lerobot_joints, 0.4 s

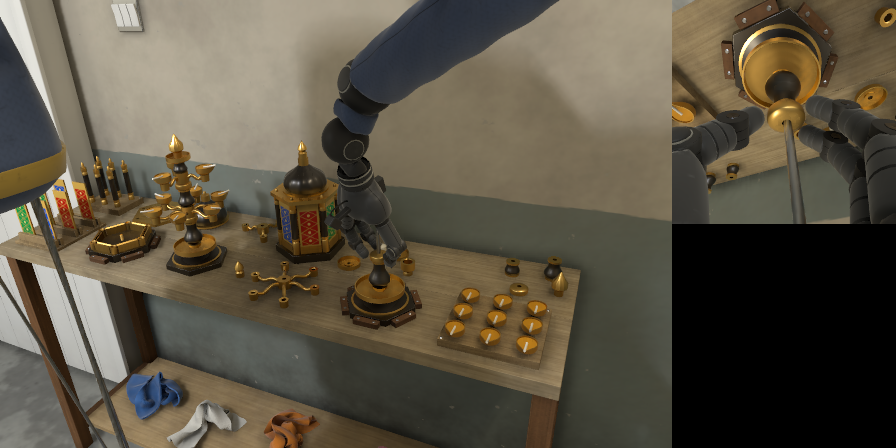R joints 81 45 -119 117 -49 -38 72, 657 -218 128, 34 4 -94, 16 98 9, 35, tips 0 -30 176, 15 29 178, -15 25 177. Torso joints 909. Camera -69 -799 643, 65 62 -44, 67 -74 -6
{"j1.pos": 81.2, "j2.pos": 45.4, "j3.pos": -118.5, "j4.pos": 116.9, "j5.pos": -49.0, "j6.pos": -38.0, "j7.pos": 71.8, "grip.pos": 23, "thumb_x.pos": 0.0, "thumb_y.pos": -30.0, "thumb_z.pos": 176.1, "index_x.pos": 15.2, "index_y.pos": 29.0, "index_z.pos": 178.0, "middle_x.pos": -15.2, "middle_y.pos": 25.4, "middle_z.pos": 177.1, "t1.pos": 909.4}

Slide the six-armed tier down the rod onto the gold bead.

{"j1.pos": 81.2, "j2.pos": 45.3, "j3.pos": -118.5, "j4.pos": 116.9, "j5.pos": -49.1, "j6.pos": -38.0, "j7.pos": 71.8, "grip.pos": 30, "thumb_x.pos": 0.0, "thumb_y.pos": -34.5, "thumb_z.pos": 176.0, "index_x.pos": 15.2, "index_y.pos": 33.6, "index_z.pos": 177.9, "middle_x.pos": -15.2, "middle_y.pos": 33.3, "middle_z.pos": 177.3, "t1.pos": 909.6}
